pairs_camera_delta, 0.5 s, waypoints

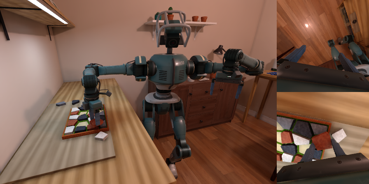R -225 147 695, 0 94 35, 67 26 -70, 54. L 468 13 735, 1 93 37, -90 -15 41, 110. Base. Camera 462, -1 -93 -36

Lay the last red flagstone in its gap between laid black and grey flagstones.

R: position x=-76 y=-62 z=+169 rotation rx=+0.7 ry=+23.7 rz=+8.8 grip=-8 | L: position x=+0 y=+0 z=+0 rotation rx=-0.1 ry=+0.0 rz=+0.0 | base forward=+0 left=+0 turn_left=+0.0
